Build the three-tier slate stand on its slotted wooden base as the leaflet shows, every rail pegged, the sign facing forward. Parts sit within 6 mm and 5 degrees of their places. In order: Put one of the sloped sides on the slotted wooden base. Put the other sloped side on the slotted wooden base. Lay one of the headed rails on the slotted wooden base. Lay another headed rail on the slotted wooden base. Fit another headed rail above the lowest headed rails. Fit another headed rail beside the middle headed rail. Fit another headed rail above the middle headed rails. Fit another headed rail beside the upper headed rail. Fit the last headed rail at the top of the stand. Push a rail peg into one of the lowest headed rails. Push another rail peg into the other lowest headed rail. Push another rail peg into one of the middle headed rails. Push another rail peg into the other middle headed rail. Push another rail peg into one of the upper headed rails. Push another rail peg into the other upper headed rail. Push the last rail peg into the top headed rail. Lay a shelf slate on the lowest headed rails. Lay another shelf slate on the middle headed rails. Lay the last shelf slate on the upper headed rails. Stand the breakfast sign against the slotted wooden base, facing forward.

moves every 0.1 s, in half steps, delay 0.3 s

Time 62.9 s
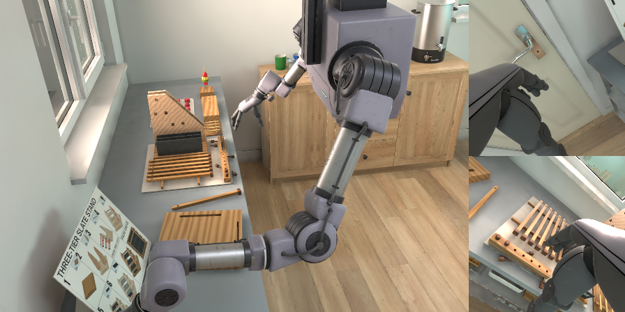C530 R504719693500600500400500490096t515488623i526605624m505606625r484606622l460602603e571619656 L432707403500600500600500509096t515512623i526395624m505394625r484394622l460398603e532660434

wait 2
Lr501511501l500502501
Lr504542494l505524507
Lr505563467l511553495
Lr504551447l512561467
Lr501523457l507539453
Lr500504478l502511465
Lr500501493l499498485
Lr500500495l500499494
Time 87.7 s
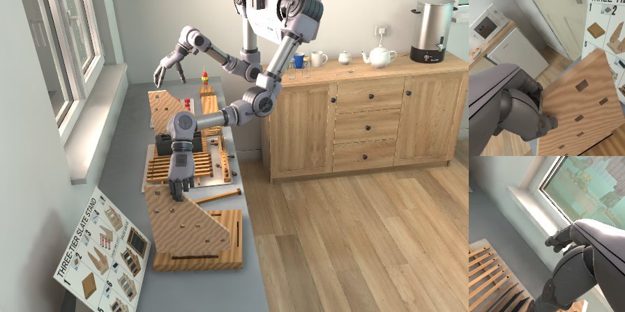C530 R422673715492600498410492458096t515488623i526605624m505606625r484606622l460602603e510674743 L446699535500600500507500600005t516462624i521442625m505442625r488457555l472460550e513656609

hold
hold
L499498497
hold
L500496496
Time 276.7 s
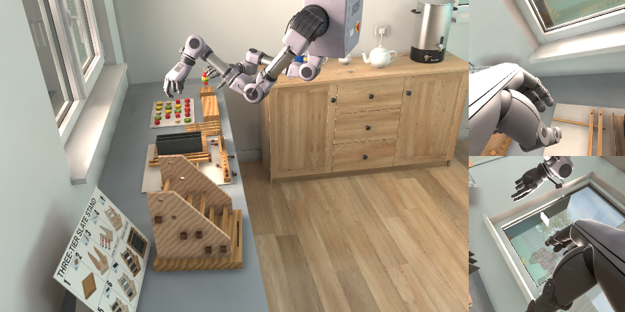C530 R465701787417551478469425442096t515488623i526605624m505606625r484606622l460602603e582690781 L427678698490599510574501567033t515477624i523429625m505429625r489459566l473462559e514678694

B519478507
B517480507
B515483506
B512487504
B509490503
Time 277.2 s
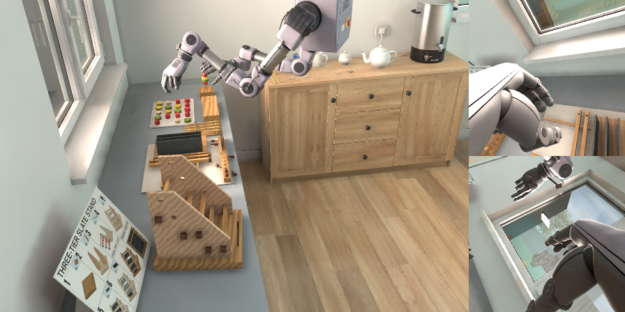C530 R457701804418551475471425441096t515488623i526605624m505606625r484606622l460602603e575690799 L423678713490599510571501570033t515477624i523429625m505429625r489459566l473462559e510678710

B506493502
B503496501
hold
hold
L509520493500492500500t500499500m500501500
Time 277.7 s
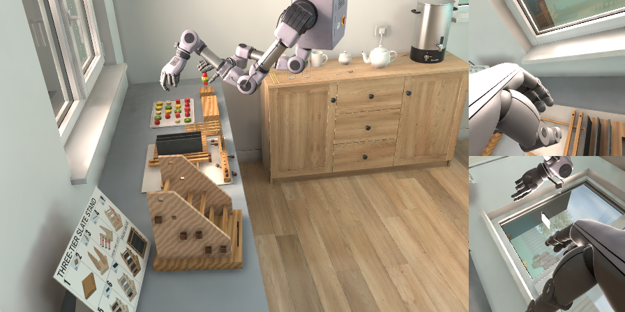C530 R453701810418551474472425441096t515488623i526605624m505606625r484606622l460602603e572690807 L420678719490599509570501571033t515477624i523429625m505429625r489459566l473462559e507678717

L520542488500484500500t500496500i500504500m500504500
L532566482500476500500m500505500
L538582478500470500500t500496500i500504500
L542590475500466500500t500496500i500504500m500504500
L542592475500466500500t500501500i500499500m500501500
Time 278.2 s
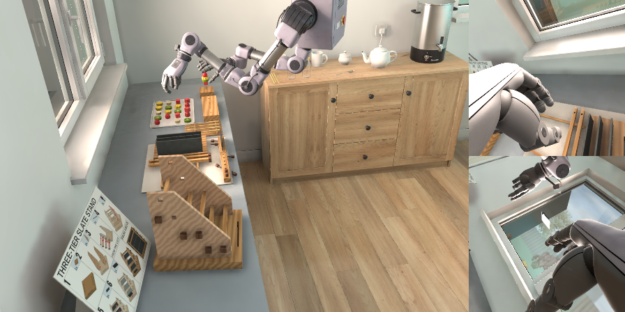C530 R453701810418551474472425441096t515488623i526605624m505606625r484606622l460602603e572690808 L422682718489599509566501575031t515476624i523430625m505431625r489459566l473462559e510680717

L542590475500466500500t501491498i500504499m500504499r500500499l500500499
L542590475500466500500t500499500i500501500m500501500r500501500l500501500
L542592475500466500500t500497500m500502500
L542590475500466500500t501487496i499507498m500507497r500500498l500500499
L540588475501466498500t500501500i500501500m500499500r500500501l500500501
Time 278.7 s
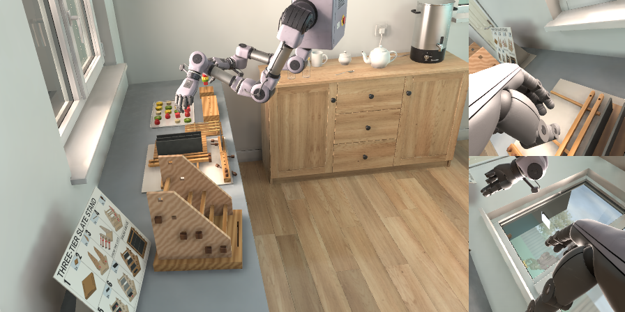C530 R453701810418551474472425441096t515488623i526605624m505606625r484606622l460602603e572690808 L433705711487599506542500591021t515471624i522434625m505436625r489459566l473462559e523688713

L540588475501468498500t500494498i500503499m500503499r500500499l500500499
L540588475500466500500t499508502i500497501m500496502r500500502l500500501
L539582476500468500500t499505502i500498501r500500501
L531568482500474500500r500500501
L522546487500482500500
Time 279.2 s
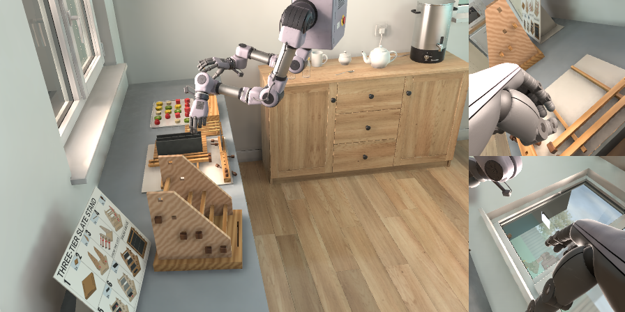C530 R453701810418551474472425441096t515488623i526605624m505606625r484606622l460602603e572690808 L444729704486599502511500599011t516464623i522439624m505439624r489460565l473463559e532692710

L511524494
hold
hold
hold
L500500500
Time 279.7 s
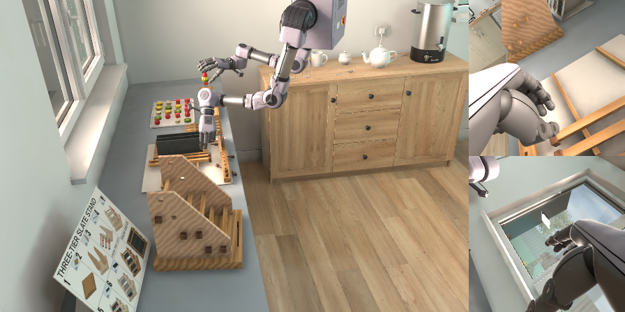C530 R453701810418551474472425441096t515488623i526605624m505606625r484606622l460602603e572690808 L451745700486599499491500600017t515469624i522437625m505437625r489460566l473462560e535693708

L500504500
L500520500
L500538500
L500552500
L500556500500498500500
L500554500
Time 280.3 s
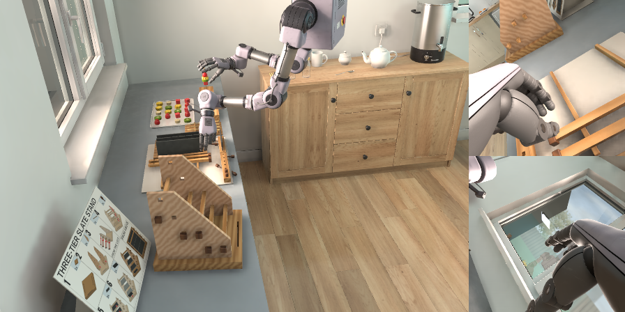C530 R453701810418551474472425441096t515488623i526605624m505606625r484606622l460602603e572690808 L451748700486599499491500600018t515469625i522437625m505437625r489460566l473462560e535693708

L500544500
L500534500
L502524501
L502514501
hold
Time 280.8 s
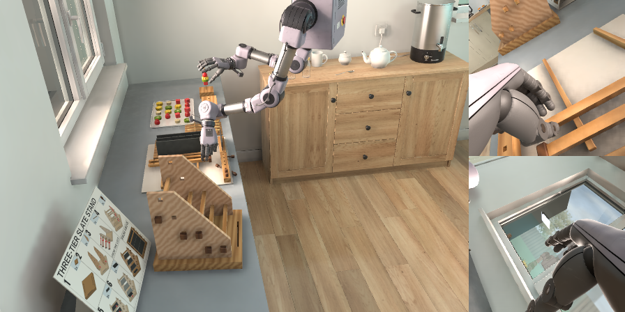C530 R453701810418551474472425441096t515488623i526605624m505606625r484606622l460602603e572690808 L451761700486599498490500600018t515469625i522437625m505437625r489460566l473462560e532692709

hold
hold
Lt500495500i500503500m500503500
Lt500494500i500505500m500505500
Lt500494500
Lt500499500i500505500m500500499
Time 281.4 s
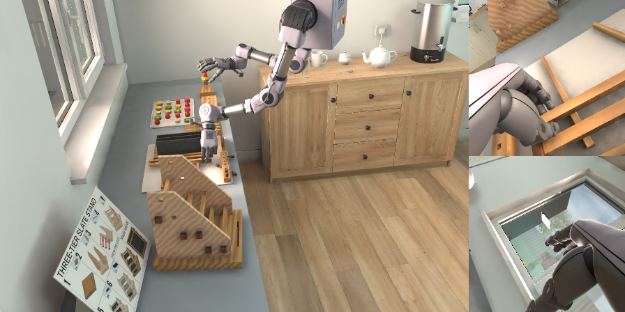C530 R453701810418551474472425441096t515488623i526605624m505606625r484606622l460602603e572690808 L451763700486599499490500600017t515469625i522437625m505437625r489460566l473462560e531691710

Lt501491497i500503499m500503498
Lt503478491i499509496m500510495r500500497l500500498
Lt505466484i499515493m500516493
Lt505465482i499518492m500517492r500500497l500500497
Lt505466483r500500497
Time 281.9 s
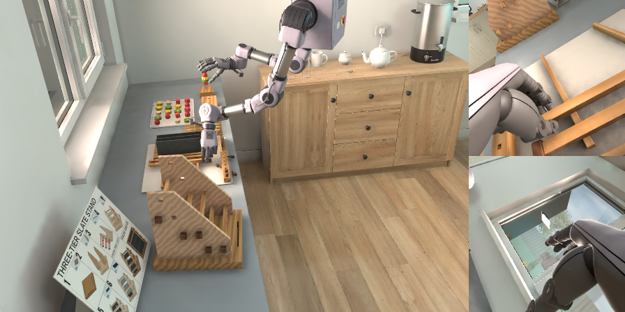C530 R453701810418551474472425441096t515488623i526605624m505606625r484606622l460602603e572690808 L451763700486599499490500600010t514465625i522440626m505440625r489460566l473462560e531691710

Lt505467483r500500497l500500498
Lr500500497l500500498
Lr500500497l500500498
hold
Lr500499497l500499498
